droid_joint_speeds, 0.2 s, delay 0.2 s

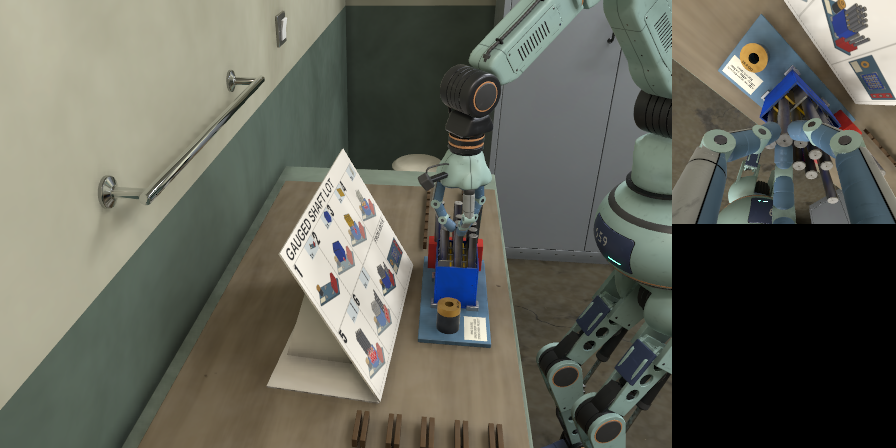R joints -18 25 94 -4 54 115, 485 150 197, 0 -2 -100, -8 -100 2, 10, tips 0 -12 146, 11 6 146, -12 7 146. Torso joints 280. Base. Camera 873 1107 750, -15 -87 -47, -98 18 -3

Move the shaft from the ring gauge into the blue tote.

[0.00, 0.05, 0.00, 0.00, -0.05, 0.00, 0.93, 0.000, 0.000, 0.000, 0.000, 0.000, 0.000, 0.000, 0.000, 0.000, 0.000, 0.000, 0.000, 0.00]
